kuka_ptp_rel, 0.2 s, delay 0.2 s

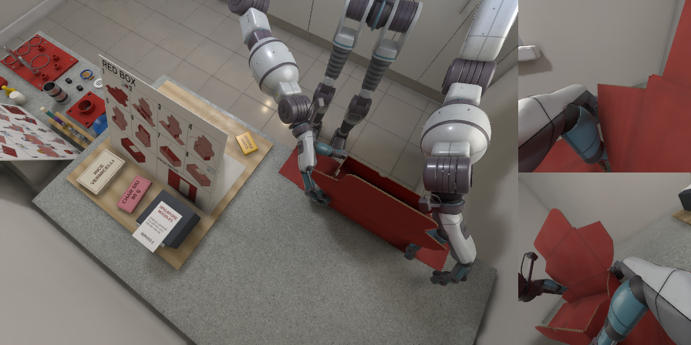R joints 33 32 -55 93 21 -10 96, 672 64 893, 13 93 -33, 99 -13 3, 119, tips 20 -20 147, 32 139 145, 8 139 150. L joints 31 14 -10 87 -19 -73 85, 817 339 905, 48 -9 -87, -38 -92 -11, 54, tips 22 -22 153, 30 -96 154, 6 -96 155. Torso joints 568. Base. Camera 1010 -28 1620, -33 -17 -93, -41 91 -2

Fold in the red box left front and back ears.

R: PTP_REL {A1 0.01, A2 0.06, A3 -0.01, A4 0.01, A5 0.04, A6 0.06, A7 0.02}
R: SET_thumb({thumb_x 1.2, thumb_y -0.8, thumb_z 0.0})
L: PTP_REL {A1 -1.88, A2 -1.40, A3 0.61, A4 3.34, A5 -1.63, A6 -4.22, A7 1.70}
L: GRIP(54.7)
L: SET_thumb({thumb_x -0.7, thumb_y 1.5, thumb_z -0.4})
